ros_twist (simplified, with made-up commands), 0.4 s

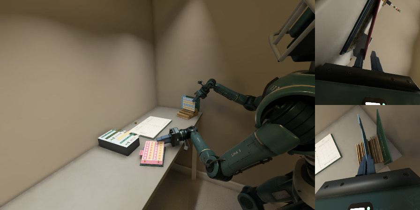R 662 -319 153, 66 -2 -75, -10 -99 -6, 2. L 575 212 54, 55 83 -11, -18 24 95, 20. Base. Camera 67 713 510, 67 -67 -31, -72 -70 -5

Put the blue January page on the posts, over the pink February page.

right_twist: {linear: {x: -0.002, y: -0.014, z: 0.199}, angular: {x: 0.00, y: 0.00, z: 0.00}}
right_gripper: {position: 0.000}
left_twist: {linear: {x: -0.003, y: -0.022, z: 0.000}, angular: {x: 0.00, y: 0.00, z: 0.00}}
left_gripper: {position: 0.061}
cmd_vel: {linear: {x: 0.000, y: 0.000}, angular: {z: 0.000}}
